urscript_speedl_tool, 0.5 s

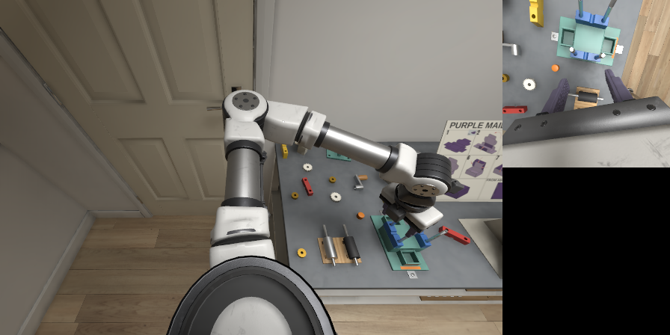R 395 508 236, 31 95 3, 39 -10 -92, 63. Base. Head 0 50. Camera 671, 0 77 64, 100 0 0

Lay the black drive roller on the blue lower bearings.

speedl(in_tool([-0.126, -0.031, 0.049, 0.32, -0.30, -1.55]), a=5)
rq_move(134)
set_base([0.000, 0.000, 0.000])
set_head([0.00, 0.00])
